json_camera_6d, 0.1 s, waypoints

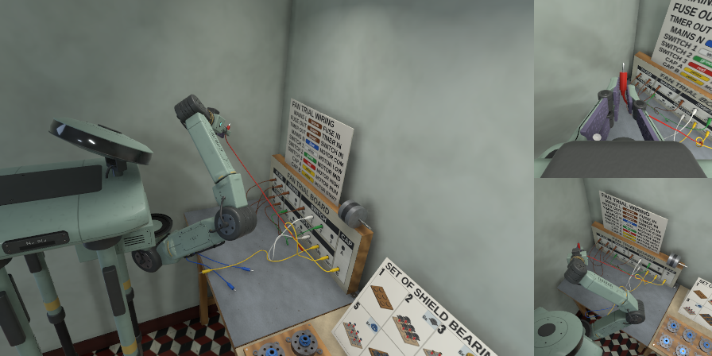R -159 -173 1150, 29 13 95, 92 23 -32, 11. Base. Camera 867, 7 -89 -46
{"arm": {"position": [-0.159, -0.173, 1.150], "rotation": [0.264, -0.963, 0.054, 0.919, 0.234, -0.316], "gripper": 0.011}, "base": [0.000, 0.000, 0.000]}

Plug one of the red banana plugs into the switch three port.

{"arm": {"position": [-0.162, -0.182, 1.153], "rotation": [0.250, -0.968, 0.032, 0.924, 0.229, -0.307], "gripper": 0.000}, "base": [0.000, 0.000, 0.000]}
